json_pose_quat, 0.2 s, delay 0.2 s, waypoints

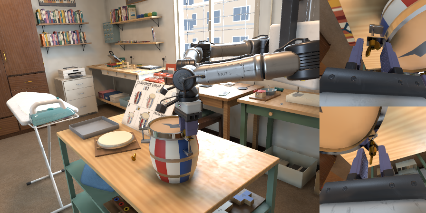R 589 35 229, 0 0 -100, 19 -98 0, 24. L 658 228 229, 0 0 -100, 11 -99 0, 36. Base. Camera 904 927 536, -21 -94 -29, -97 23 -7
{"right": {"position": [0.589, 0.035, 0.229], "rotation": [0.001, -0.995, -0.098, -0.001], "gripper": 0.024}, "left": {"position": [0.658, 0.228, 0.229], "rotation": [0.000, 0.999, 0.053, -0.001], "gripper": 0.036}, "base": [0.000, 0.000, 0.000]}

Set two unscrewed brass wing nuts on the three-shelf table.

{"right": {"position": [0.590, 0.036, 0.229], "rotation": [0.001, -0.999, 0.046, -0.001], "gripper": 0.000}, "left": {"rotation": [0.000, 0.996, -0.091, -0.001], "gripper": 0.000}}
